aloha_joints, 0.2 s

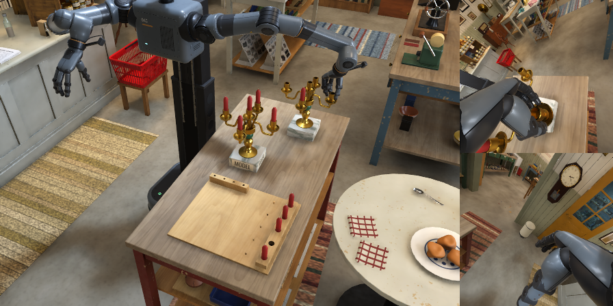R joints 79 45 -47 90 -123 91 -127, 606 -25 424, 0 0 -100, 100 0 0, 96, tips 17 -13 122, 29 106 123, 6 107 125, -18 107 121. L joints -18 112 -111 55 15 79 -65, -111 758 242, 13 12 -98, 61 77 18, 36, tips 17 -21 124, 26 -73 125, 6 -73 125, -13 -40 64. Torso joints 795. Base. Camera 1508 1141 1205, -68 -38 -63, -49 87 0
[-0.321, 1.949, -1.944, 0.965, 0.263, 1.386, -1.136, 0.37, 0.017, -0.021, 0.124, 0.026, -0.073, 0.125, 0.006, -0.073, 0.125, -0.013, -0.040, 0.064, 1.379, 0.782, -0.827, 1.565, -2.144, 1.592, -2.218, 1.00, 0.017, -0.013, 0.122, 0.029, 0.106, 0.123, 0.006, 0.107, 0.125, -0.018, 0.107, 0.121, 0.795, 0.000, 0.000, 0.000]

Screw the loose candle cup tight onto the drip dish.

[-0.363, 1.901, -1.984, 0.934, 0.485, 1.501, -0.763, 0.37, 0.017, -0.021, 0.124, 0.026, -0.073, 0.125, 0.006, -0.073, 0.125, -0.013, -0.040, 0.067, 1.379, 0.782, -0.827, 1.565, -2.145, 1.592, -2.219, 1.00, 0.017, -0.013, 0.122, 0.029, 0.106, 0.124, 0.006, 0.107, 0.125, -0.018, 0.107, 0.121, 0.795, 0.000, 0.000, 0.000]
